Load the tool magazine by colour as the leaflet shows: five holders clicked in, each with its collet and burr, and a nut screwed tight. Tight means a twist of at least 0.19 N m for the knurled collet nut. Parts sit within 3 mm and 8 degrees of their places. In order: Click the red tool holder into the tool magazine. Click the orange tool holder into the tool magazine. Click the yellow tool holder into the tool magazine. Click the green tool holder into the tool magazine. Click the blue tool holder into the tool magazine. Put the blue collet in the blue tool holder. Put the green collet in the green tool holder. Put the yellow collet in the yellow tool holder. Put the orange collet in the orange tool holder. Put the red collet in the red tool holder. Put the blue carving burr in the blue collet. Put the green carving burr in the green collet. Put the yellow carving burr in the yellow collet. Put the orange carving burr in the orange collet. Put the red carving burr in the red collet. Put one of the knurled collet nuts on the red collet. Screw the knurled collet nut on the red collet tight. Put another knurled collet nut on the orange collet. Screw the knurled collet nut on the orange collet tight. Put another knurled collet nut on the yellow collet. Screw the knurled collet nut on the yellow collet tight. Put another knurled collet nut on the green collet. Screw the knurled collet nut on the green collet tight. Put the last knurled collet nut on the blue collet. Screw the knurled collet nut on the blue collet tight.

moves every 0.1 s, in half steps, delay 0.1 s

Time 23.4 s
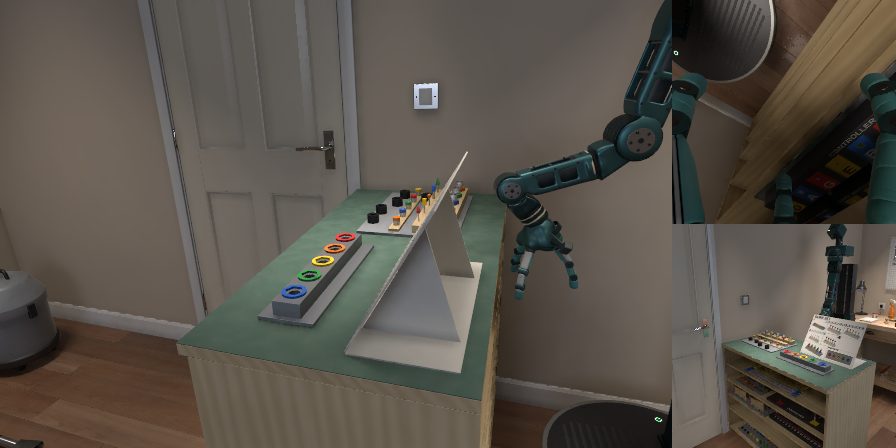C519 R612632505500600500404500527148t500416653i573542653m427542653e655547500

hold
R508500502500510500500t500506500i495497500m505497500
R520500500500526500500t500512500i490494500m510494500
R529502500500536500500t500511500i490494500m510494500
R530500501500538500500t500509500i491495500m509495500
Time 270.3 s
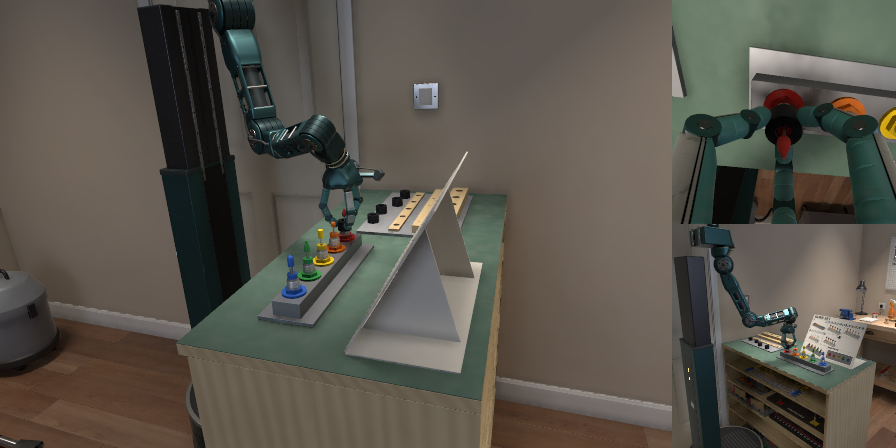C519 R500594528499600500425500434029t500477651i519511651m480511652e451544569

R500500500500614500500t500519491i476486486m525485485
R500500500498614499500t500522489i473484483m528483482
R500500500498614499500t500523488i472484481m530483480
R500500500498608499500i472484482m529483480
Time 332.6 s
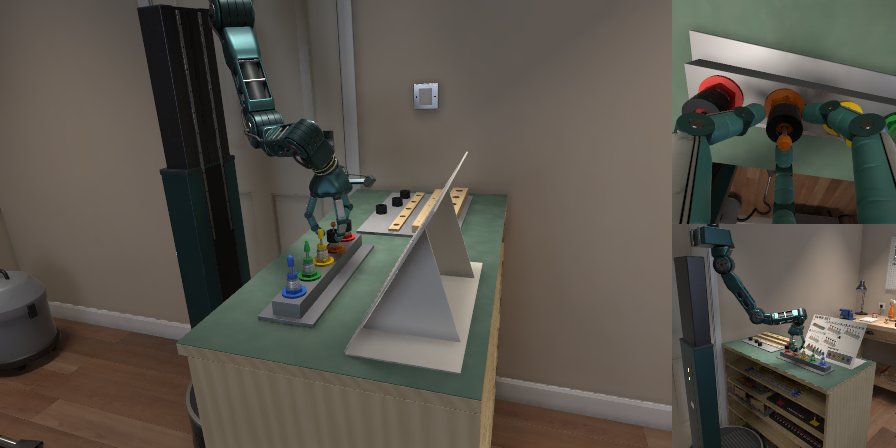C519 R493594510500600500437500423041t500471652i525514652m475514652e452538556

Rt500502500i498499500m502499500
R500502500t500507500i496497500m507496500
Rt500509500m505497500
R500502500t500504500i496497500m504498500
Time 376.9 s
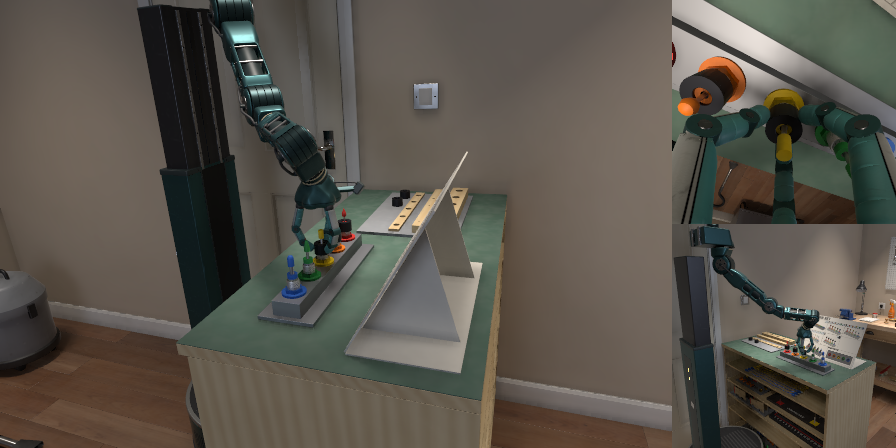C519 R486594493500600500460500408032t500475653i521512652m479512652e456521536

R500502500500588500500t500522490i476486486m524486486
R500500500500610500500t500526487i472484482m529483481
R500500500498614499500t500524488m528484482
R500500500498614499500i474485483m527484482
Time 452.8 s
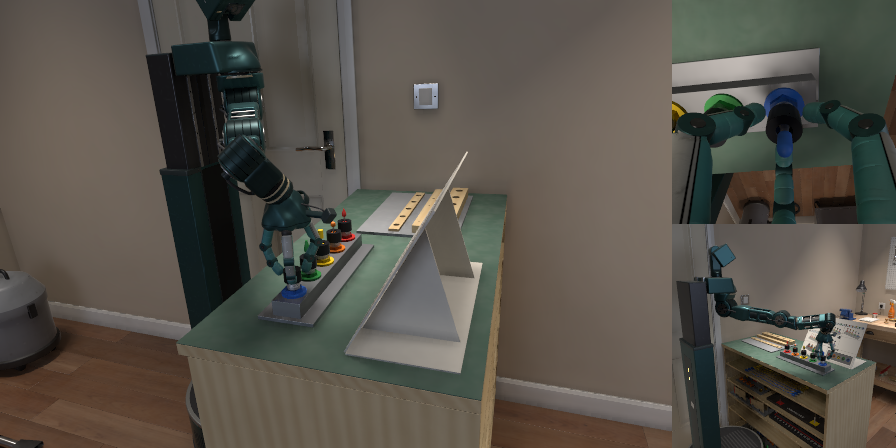C519 R473593458500600500416500445042t500471652i525515653m475515653e447537513

Rt500505500i495497500m505497500
Rt500505500i495497500
Rt500505500i495497500m504497500
Rt500505498i492495496m508495496
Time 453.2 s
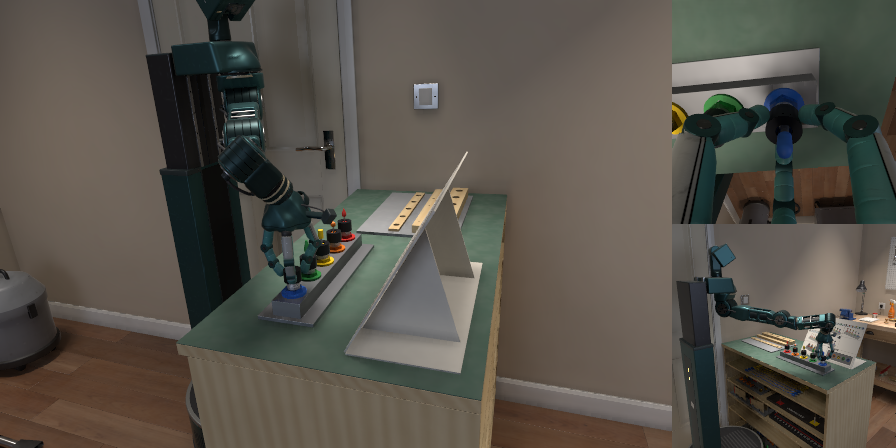C519 R473593458500600500416500445033t500476653i521512653m478513653e447537513

R500502500500504500500t500511495i484491492m516491492
R500502500500522500500t500512494i483490490m518490490
R500500500500542500500t500511495i485491492m516491492
R500500500500552500500t500512494i484491491m517490491
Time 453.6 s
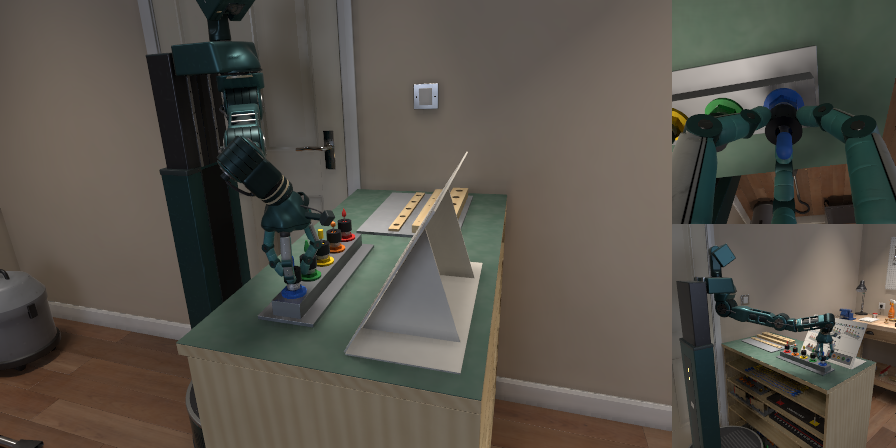C519 R472594458500600500411500455029t500477652i519511652m480512652e446542514

R499500502500556500500t500515493i481489489m520488489
R499500502500574500500i480488488m521488488
R500500500500598500500t500516492i478488487m523487487
R501500503500610500500t500518491i477487486m524486485
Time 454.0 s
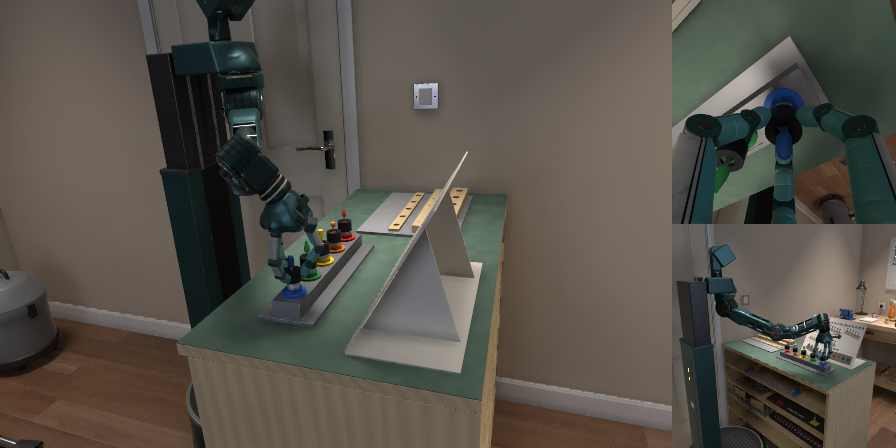C519 R472594458500600501400500502028t500477651i519511652m480512652e445557518

R501500503498614499500t500520490i475485484m526485483
R502500501500614500500i474485483m527484483
R502498501499612502500
R502498501499576502500t500520490
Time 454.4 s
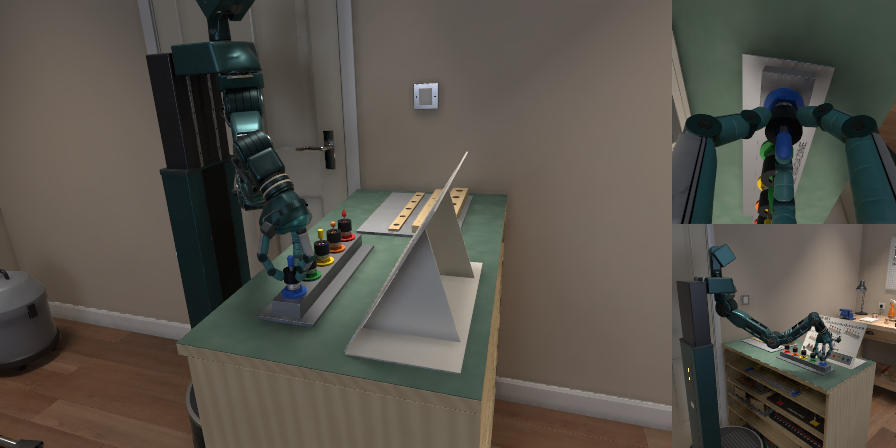C519 R472594458501600501434500575028t500478651i519511652m480511652e447570525

R502498501499532502500
hold
R502498501500500500500
Rt500518491i477487486m523486486
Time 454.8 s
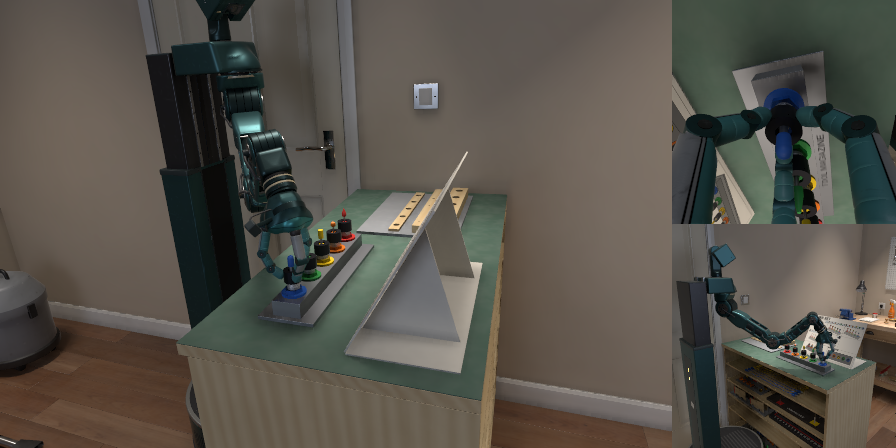C519 R472594458500600500454500589028t500478651i519511652m480511652e450572527

Rt500508497i490494495m510494495
R502496501t500499500i500500501m500500501
Rt500499500i501500500m499500500
R500496500500498500500t500498500i501500500m499501500
R500498500500464500500t500498500i501501499m499501499
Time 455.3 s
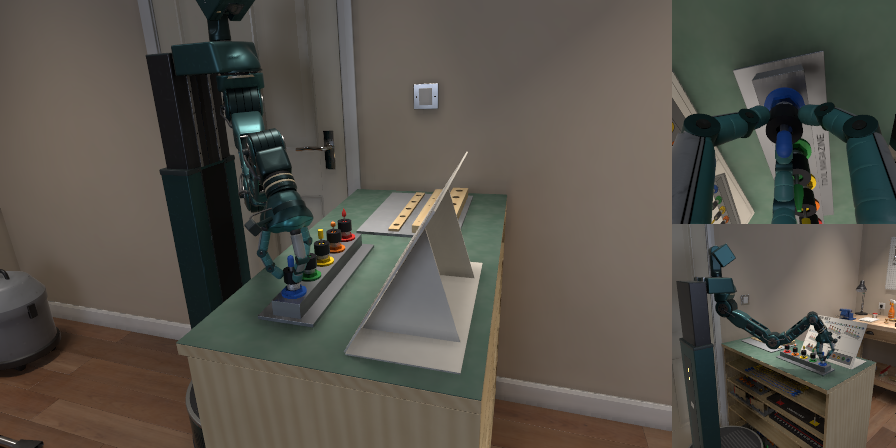C519 R473593458500600500454500589032t500476652i521512653m479512652e450572527

R499498502500418500500t500498500i501501499m498501500
R500500500500392500500m498501500
R498500499500386500500
R498500499501386498500t500499500i501501500m499501500
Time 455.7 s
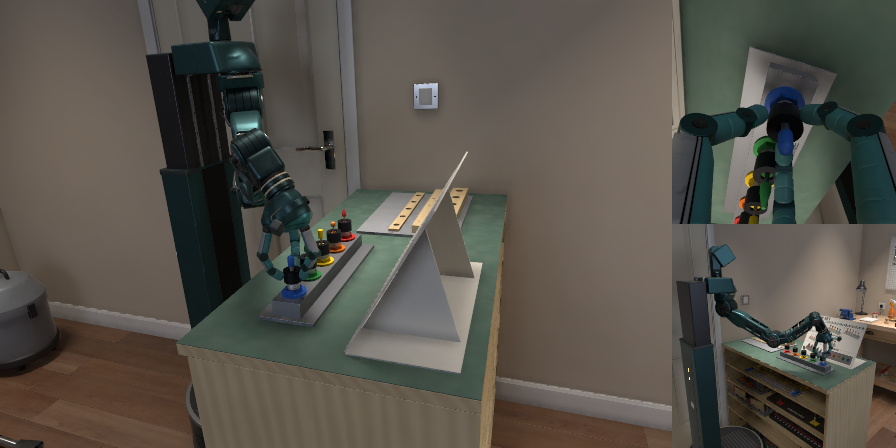C519 R473593458500600500412500548036t500474652i523513652m477513652e447568524

R500500500501388498500
R500498500501406498500t500498500i502501500m499501500
R500498500500428500500
R501500498500440500500t500498501i501501501
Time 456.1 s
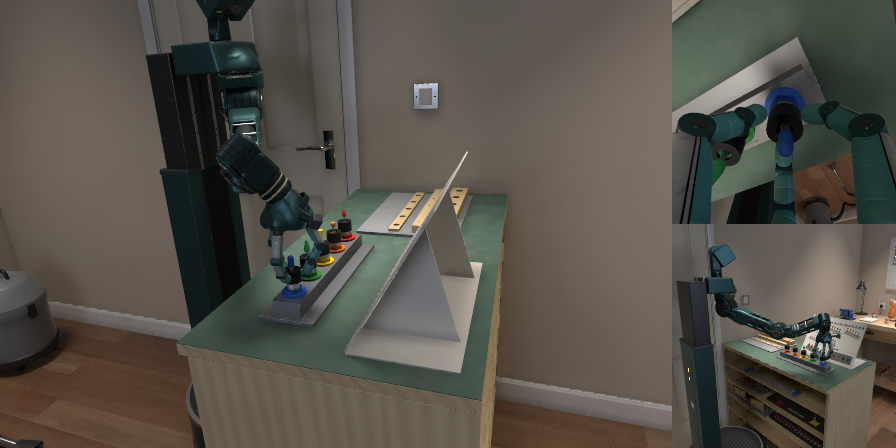C519 R473593458500600500403500476039t500472652i524514652m476514652e445555517

R501500498500444500500
R500498500500462500500m499500500
R499500502500484500500
hold
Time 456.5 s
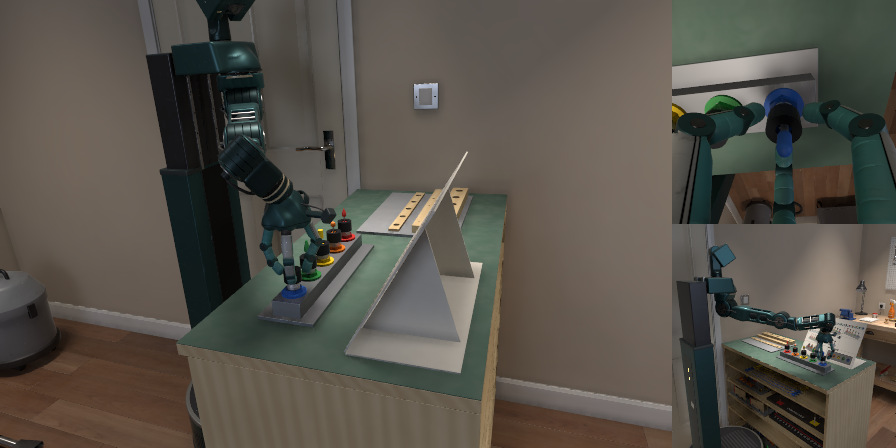C519 R473593458500600500416500446042t500471653i525515653m475514652e446539513

R500500500500500500500
hold
Rt500502500i498499500
Rt500506500i495497500m504498501
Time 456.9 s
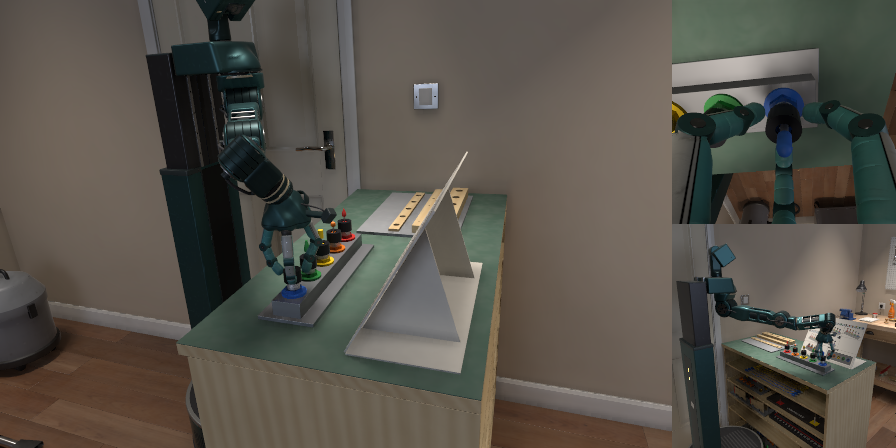C519 R473593458500600500416500445042t500471653i525515653m475515652e446538513

R499502502
Rt500506500i495497500m504498500
R500502500t500502499i497499499
Rt500507497i490494495m510494495
